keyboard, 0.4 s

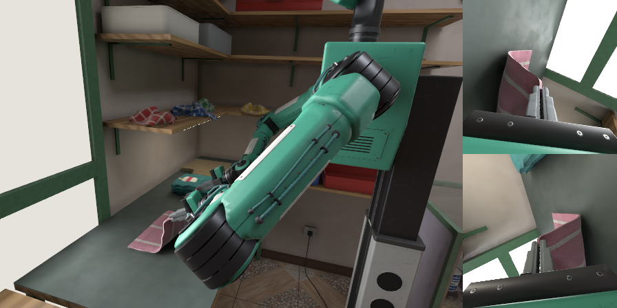R -103 441 986, -86 47 21, 43 88 -22, 3. L -165 445 753, -83 47 30, -49 -87 4, 3. Base. Camera 1387, 1 28 96, 100 -5 0

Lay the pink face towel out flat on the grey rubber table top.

R> d41 f45 s11 k1 q1 l3 x2 L> d41 f45 s12 k1 l4 x3
